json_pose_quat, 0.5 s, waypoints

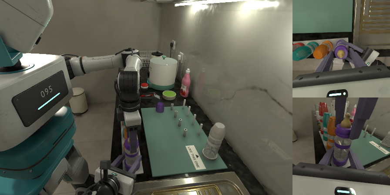R 403 37 57, 21 91 -36, 98 -22 0, 54. L 403 36 147, 0 1 -100, 37 -93 0, 66. Base. Camera 498 -359 589, -9 86 -51, 99 12 3
{"right": {"position": [0.403, 0.037, 0.057], "rotation": [0.355, -0.643, -0.514, -0.443], "gripper": 0.054}, "left": {"position": [0.403, 0.036, 0.147], "rotation": [0.003, -0.983, -0.186, -0.002], "gripper": 0.066}, "base": [0.000, 0.000, 0.000]}

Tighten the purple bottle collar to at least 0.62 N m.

{"right": {"position": [0.404, 0.036, 0.056], "rotation": [0.353, -0.645, -0.515, -0.441], "gripper": 0.044}, "left": {"position": [0.403, 0.036, 0.146], "rotation": [0.002, -0.941, -0.339, -0.001], "gripper": 0.046}}
